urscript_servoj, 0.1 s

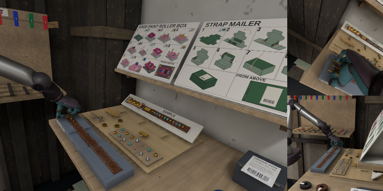R joints -87 30 -80 119 -117 -26 154, 486 165 29, 2 17 -99, 100 -5 1, 26, tips 17 19 107, 16 74 107, 6 45 63, -10 43 55, -22 42 51. Torso joints 565. Base. Camera 207 -605 402, 69 66 -30, 71 -70 8
servoj([-1.5191, 0.5232, -1.3971, 2.0766, -2.0418, -0.4594, 2.6900])
rq_move(187)
set_thumb([0.017, 0.019, 0.107])
set_index([0.016, 0.074, 0.107])
set_middle([0.006, 0.045, 0.063])
set_ring([-0.010, 0.043, 0.055])
set_little([-0.022, 0.042, 0.051])
set_torso([0.565])
set_base([0.000, 0.000, 0.0000])

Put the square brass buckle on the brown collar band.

servoj([-1.5062, 0.5234, -1.3758, 2.0823, -2.0245, -0.4456, 2.6762])
rq_move(228)
set_thumb([0.016, 0.029, 0.105])
set_index([0.018, 0.064, 0.104])
set_ring([-0.010, 0.043, 0.056])
set_little([-0.021, 0.041, 0.051])
